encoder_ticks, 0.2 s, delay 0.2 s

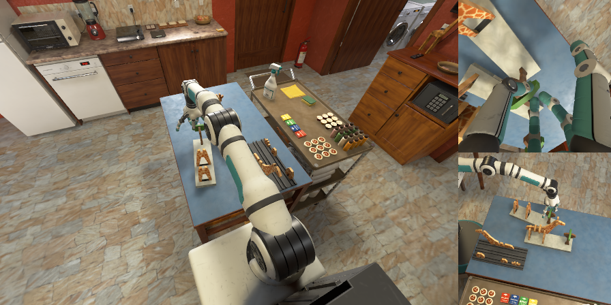R joints 0 72 37 4 65 13, 832 13 186, 10 6 -99, 96 -25 9, 16, tips 0 -16 146, 91 -29 144, 9 13 146, -10 13 145, -91 -30 145. Torso joints 839. Base. Camera 14 156 929, 57 -26 -78, -41 -91 0
2050,2863,2468,2092,2792,2196,16,0,-16,146,91,-29,144,9,13,146,-10,13,145,-91,-30,145,839,0,0,2048

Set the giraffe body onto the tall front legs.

2078,2793,2537,2073,2824,2257,30,0,-24,146,109,-35,132,14,19,147,-14,19,146,-109,-35,133,839,0,0,2048
